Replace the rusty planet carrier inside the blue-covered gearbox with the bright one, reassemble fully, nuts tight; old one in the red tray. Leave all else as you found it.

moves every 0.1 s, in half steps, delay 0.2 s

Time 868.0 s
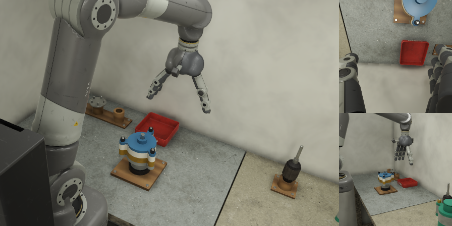C536 R526653488500600500409500541152t500408676i530590678m500590678r470590678e468559413

hold
Ri500503499r500503499
Ri500513494r500513494
Ri500520490r500520490
Ri500528482r500528482
Ri500522485r500522485
Ri500515489r500515489
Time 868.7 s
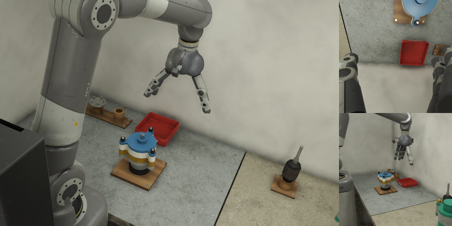C536 R526653488500600500409500541152t500408676i530605672m500590678r470605672e468559413

Ri500508494r500508494
hold
Rt500501500m500499500
R498502498500516500500t500509500m500491500
R492506497500540500500t500512500m500488500
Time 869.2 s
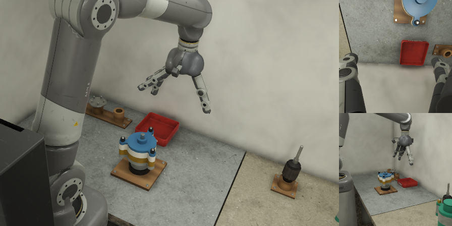C536 R526653488500600500409500541152t500407676i530624658m500590678r470624658e468559413

R489508495500564500500t500511500m500489500
R485510492500582500500t500509499m500490499
R485512492500590500500t500508499m500489499
R483512492500592500500t500507500m500489500
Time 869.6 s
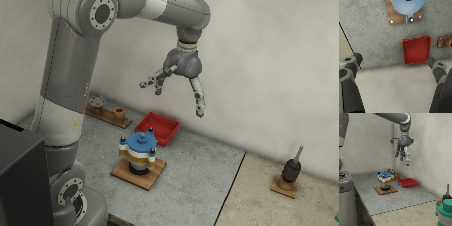C536 R525655487500600500424500565137t500418676i530624658m500579679r470624658e467559412

R485512492500590500500t500507500m500488500
R483512492500592500500t500507500m500488500
R485512492500592500500t500507500m500488500
R485512492500592500500t500508500m500488500
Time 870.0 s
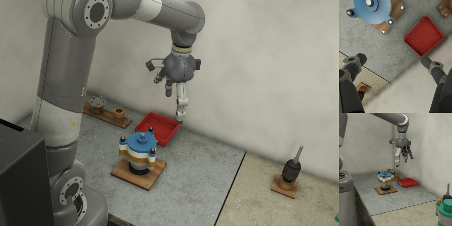C536 R522657486500600500484500599116t500426676i530624658m500566678r470624658e465558411

R483512492500592500500t500508500m500488500
R483512492500592500500t500509500m500488500
R485512492500590500500t500510500m500488500
R485512492500592500500t500510500m500488500
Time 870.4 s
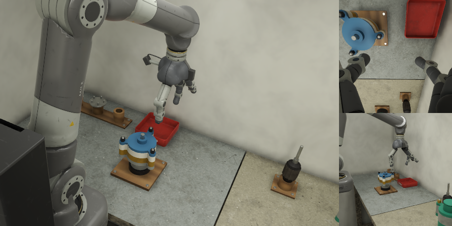C536 R518661484500600500560500580091t500435676i530624658m500550678r470624658e463558409

R483512492500592500500t500510500m500488500
R483512492500592500500t500509500m500488500
R485512492500592500500t500511500m500488500
R485512492500592500500t500511500m500488500
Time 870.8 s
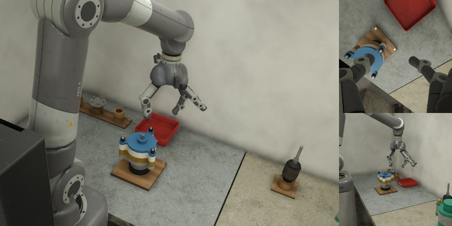C536 R514663482500600500595500530070t500444676i530624658m500538678r470624658e461557408

R483514492500592500500t500512500m500495500
R483512492500592500500t500512500m500495500
R485512492500592500500t500513500m500497500
R485512492500592500500t500513499
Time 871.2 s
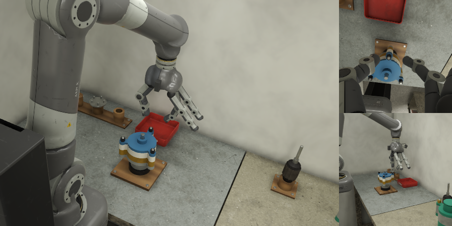C536 R511666480500600500592500461045t500456676i530624658m500525678r470624658e460557406

R483512492500592500500t500513499
R485510492500582500500t500505498i500500499m500492497r500500499
R489510495500568500500t500515495i500498502m500475490r500498502
R492506497500546500500t500502499i500501498m500497499r500501498
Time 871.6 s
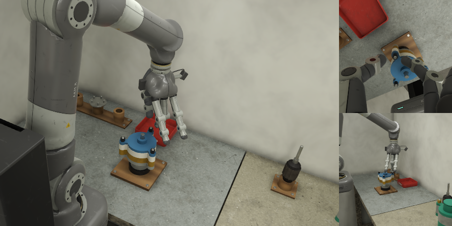C536 R507669479500600500544500410029t500470676i530624658m500522678r470624658e459557404

Rt500512497i500501499m500487495r500501499
R500500500500504500500t500498503i500505496m500515506r500505496
R500500500m500512504
hold
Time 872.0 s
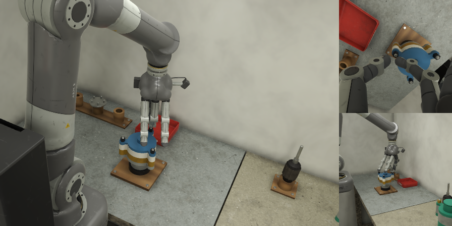C536 R506670478500600500510500401008t500478674i530620661m500510674r470620661e458556403

Rt500498501i500502498r500502498
R500506498
R500516498
R500522498
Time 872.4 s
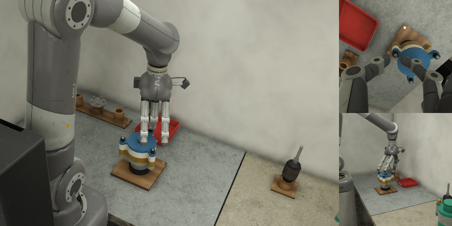C536 R506670478500600500510500400021t500477676i530625657m500521678r470625657e458556403

R500524500
R502516500
hold
R500500500
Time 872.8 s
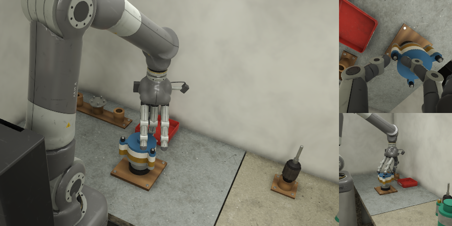C536 R506674477500600500510500400021t500477676i530625657m500521678r470625657e459557405

hold
Rt500503500i500502498m500499500r500502498
Rt500509500m500491500
Ri500501499
hold
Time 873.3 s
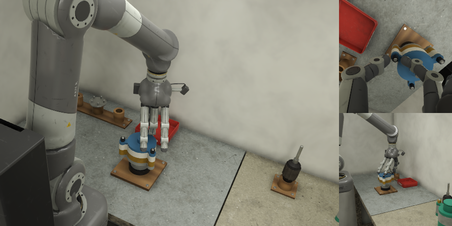C536 R506675477500600500510500400021t500477676i530625657m500521678r470625657e459557406

Rt500505500
Rt500506499m500494499
Rt500508498m500492499
Rt500509497m500490498
Rt500510496m500488496
R500502498t500511495m500486494
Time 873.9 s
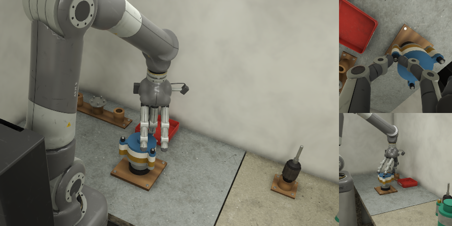C536 R506675478500600500510500400007t500484677i530626655m500515680r470627655e459557405

Rt500512494m500486493
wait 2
R500502498500496500500t500501500m500498499
R500502498500480500500m500496499
R500502498498460500500m500494498
R500502500498436500500t500503499m500492497
R500502500500418500500t500505498m500490496
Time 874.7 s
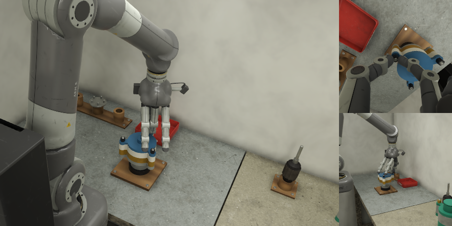C536 R506675478500600500516501401008t500484676i530626655m500515679r470627655e459557405

R500502500500408500500t500507498m500489496
R500502500500404500500
R500502500500404500500
R500502498500404500500
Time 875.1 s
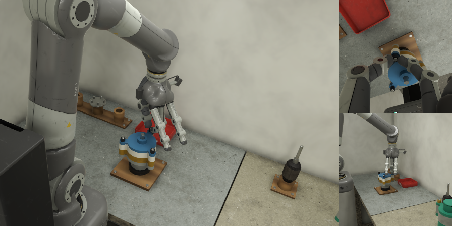C536 R506675477500600500567500426007t500484676i530626655m500514679r470627655e459557406

R500502500500404500500
R500502500500404500500
R500502500500404500500
R500502500500404500500t500501499m500496499
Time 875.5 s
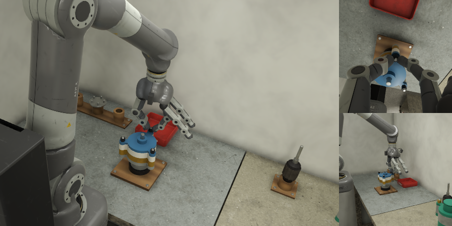C536 R506675478500600500599500490007t500484676i530626655m500515679r470627655e459557405

R500502500500404500500t500502498m500494498
R500502500500404500500t500503498m500492497
R500502500500404500500t500504498m500490496
R500502500500406500500t500506498m500488495
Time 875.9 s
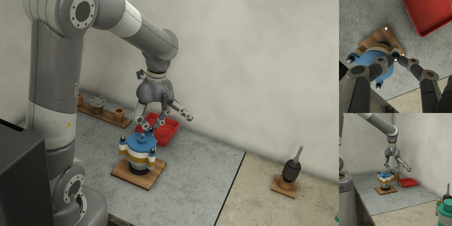C536 R506675478500600500581500558008t500484676i530626655m500515679r470627655e459557405

R500502500500406500500t500507498m500487494
R500502500500406500500
R500502500500406500500
R498502500500406500500t500502500m500497500
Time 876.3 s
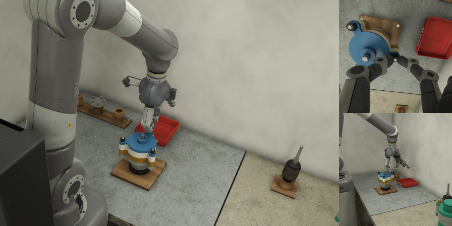C536 R506675478500600500512500599006t500484676i530626655m500514678r470627655e460557405

R498502498500406500500t500504500m500496500
R500502498498406500500t500505500m500495500
R500502500498406500500t500507499m500492498
R500504500500406500500t500507498m500490497
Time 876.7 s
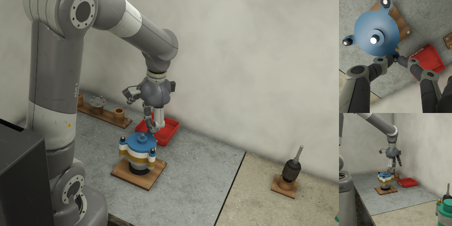C536 R506675478500600501451500587008t500484676i530626655m500515679r470627655e460557405

R498504500500406502500t500508496m500488494
R498504500500404502500
R498504500500408500500
R498502500500422500500t500501499m500497499
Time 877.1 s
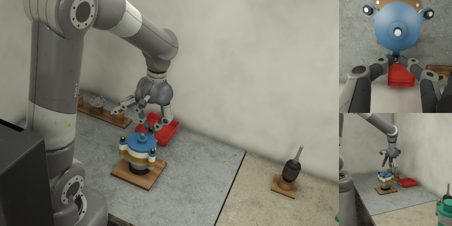C536 R506674477500600500405500532006t500485677i530626655m500515679r470627655e460557405

R498502500500438500500m500496499
R500504500500464500500t500503498m500494498
Rt500505498m500492498
R500502500t500506498m500490497
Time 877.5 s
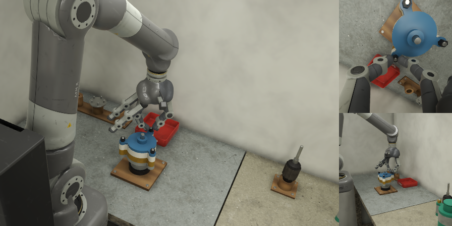C536 R506675478500600500404500473008t500483676i530626655m500515679r470627655e460557405

Rt500508498m500488496
Rt500506498m500491497
Rt500502499m500497499
Rt500499500m500501500
Rt500497500m500503500
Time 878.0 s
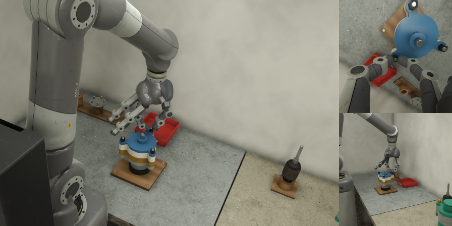C536 R506675478500600500405500468008t500483676i530626655m500515679r470627655e460557405

Rt500496500m500504500
Rt500495500m500505500
Rt500492499m500507499r500499501
Rt500495499i500499501m500505499
Rt500497500
Rm500501500r500499501
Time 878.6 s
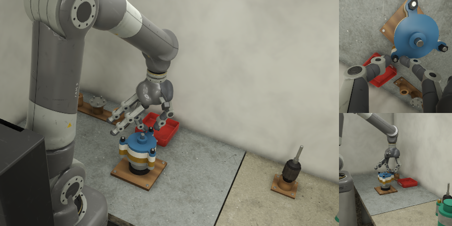C536 R506675477500600500405500468018t500478676i530626655m500520679r470627655e460557405

R500500500500506500500
R500500500500540500500r500499501
R500500500500576500500
R500500500500592500500
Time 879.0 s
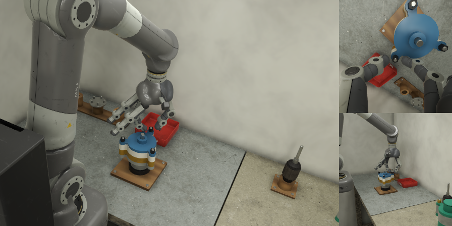C536 R506675478500600500405500470024t500475676i530625656m500523678r470625656e460557405

R500500500500596500500
R500500500500596500500
R500500500500596500500
R500500500500596500500
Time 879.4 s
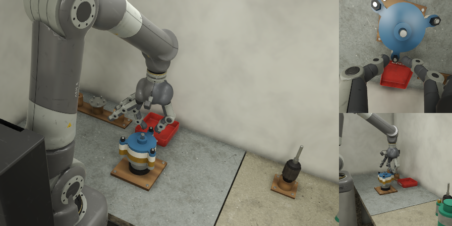C536 R506675478500600500406500534024t500475676i530625656m500523678r470625657e460557405

R500500500500596500500
R500500500500596500500
R500500498500596500500
R500500498500596500500
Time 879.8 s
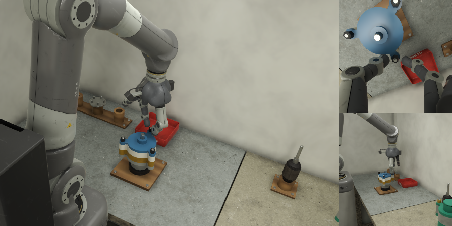C536 R506675478500600500453500588024t500475676i530625656m500523678r470625657e460557405

R500500500500596500500
R500500500500596500500
R500500500500596500500
R500498500500598500500
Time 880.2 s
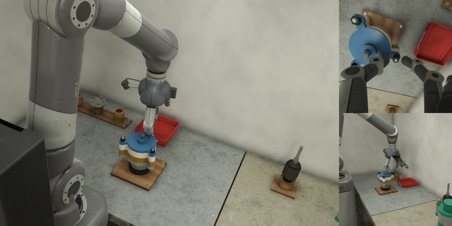C536 R506675477500600500526500597024t500475676i530625656m500523678r470625657e460557405

R500498500500598500500
R500500500500596500500
R500500500500596500500
R500500500500596500500
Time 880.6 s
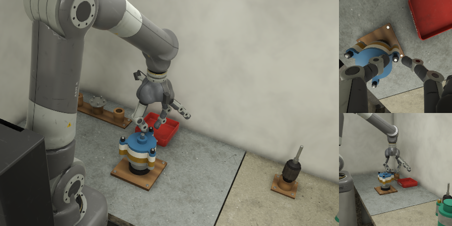C536 R506675477500600500585500553024t500475676i530625656m500523678r470625657e460557406

R500500500500596500500
R500500500500596500500
R500500500500596500500
R500500500500596500500
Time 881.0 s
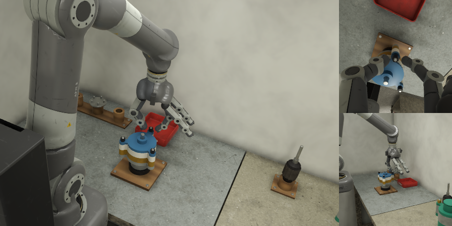C536 R506675477500600500598500482024t500475676i530625656m500523678r470625657e460557406

R500500500500596500500
R500500500500598500500
R500500500500598500500
R498500500498596500500
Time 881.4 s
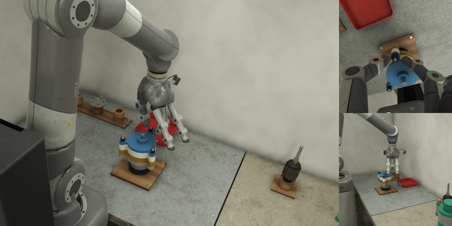C536 R506675477499600500561500420024t500475676i530625656m500523678r470625657e459557406

R498500500498596500500
R500500500500576498500
R502500500500538498500
R500500500500510500500
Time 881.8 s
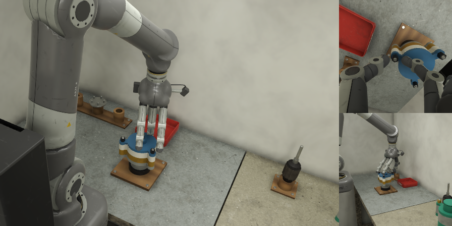C536 R506675477499600500490500400024t500475676i530625656m500523678r470625657e459557406

hold
hold
Rt500510500i500501499m500490500r500501499
hold
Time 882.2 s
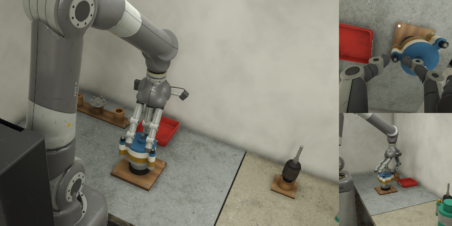C536 R506675478500600500473500404024t500475676i530625656m500523678r470625657e459557406

Rm500491500
Rr500501499
Rt500506499m500495499
Rt500508498m500492498
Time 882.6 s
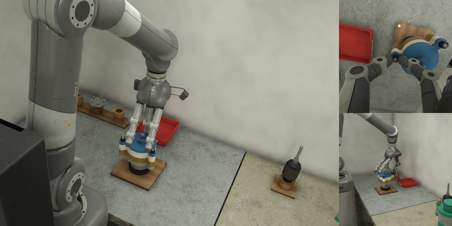C536 R506675478500600500474500404009t500483677i530626655m500515679r470626656e459557406

Rt500510497m500490497
Rt500512496m500488496
Rt500513495m500486494
Rt500514494m500484493
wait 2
R500500498500480500500
R500500498500458500500
R500502498500436500500
R500502498500418500500
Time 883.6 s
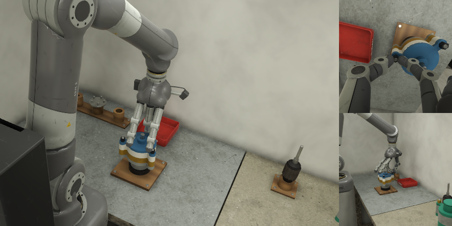C536 R506675478500600500479500402007t500485676i530626655m500515679r470626655e459557406

R500500498500408500500
R500500498500406500500
R502502498500406500500
R502502498500406500500
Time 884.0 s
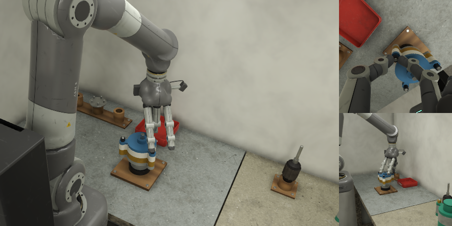C536 R506675478500600500536500407007t500485676i530626655m500515679r470626655e459557405

R502500498500406500500
R502500498500406500500
R502502500500406500500
R502502500500404500500
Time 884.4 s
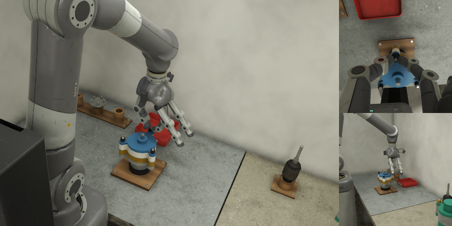C536 R506675478500600500589500454007t500485676i530626655m500515679r470626655e459557405

R502500500500404500500
R502500500500404500500t500501499m500496498
R502502500500404500500m500494497
R500502500500404500500m500491497
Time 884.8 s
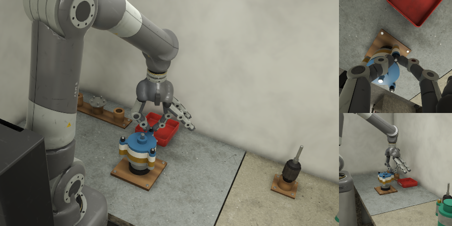C536 R506675477500600500597500524007t500485676i530626655m500515679r470626655e460557406

R500500500500406500500t500504498m500489496
R500500500500406500500t500506498m500487496
R500500500500406500500t500508497m500485494
R500500500500408500500
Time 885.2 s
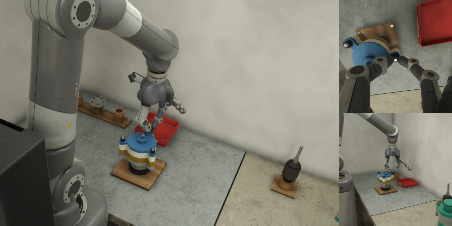C536 R506675478500600500555500583008t500483676i530626655m500515679r470626655e460557406

R498500500500408500500
R498502500500406500500t500503500m500498500
R500502498500406500500t500504499m500496499
R500500498500406502500t500506499m500495499
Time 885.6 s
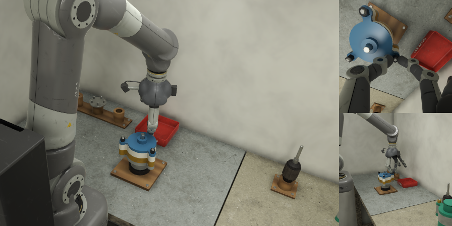C536 R506675478500600500487500599007t500483676i530626655m500514678r470626655e460557405

R500502500500408502500t500508498m500492497
R500502500500408500500t500509498m500489496
R498502500500406500500t500510496m500487494
R498502500500406500500
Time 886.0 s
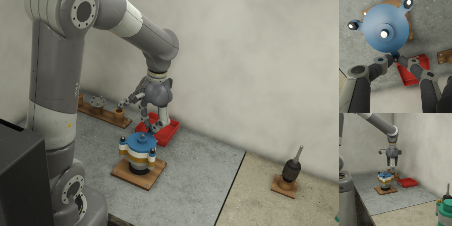C536 R506675478500600500425500566008t500484677i530626655m500516679r470626655e460557405

R498502500500408500500
R498502500500418500500t500501499m500496499
R498502500500434500500m500494499
R498502500500460500500t500503498m500492498
